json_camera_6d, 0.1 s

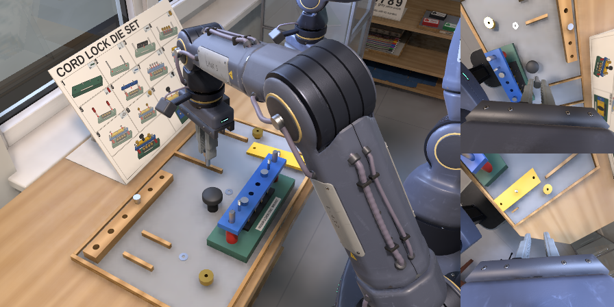R 174 -165 1050, 0 75 67, -52 -57 64, 26. L -45 -8 863, -1 74 67, -62 -53 58, 14. Base. Camera 740, 0 -74 -67
{"right": {"position": [0.174, -0.165, 1.050], "rotation": [-0.854, 0.343, -0.391, -0.521, -0.570, 0.636], "gripper": 0.026}, "left": {"position": [-0.045, -0.008, 0.863], "rotation": [-0.781, 0.413, -0.469, -0.625, -0.525, 0.578], "gripper": 0.014}, "base": [0.000, 0.000, 0.000]}

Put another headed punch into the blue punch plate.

{"right": {"position": [0.174, -0.165, 1.050], "rotation": [-0.854, 0.343, -0.391, -0.521, -0.570, 0.635], "gripper": 0.026}, "left": {"position": [0.015, -0.001, 0.855], "rotation": [-0.786, 0.413, -0.459, -0.618, -0.524, 0.586], "gripper": 0.000}, "base": [0.000, 0.000, 0.001]}
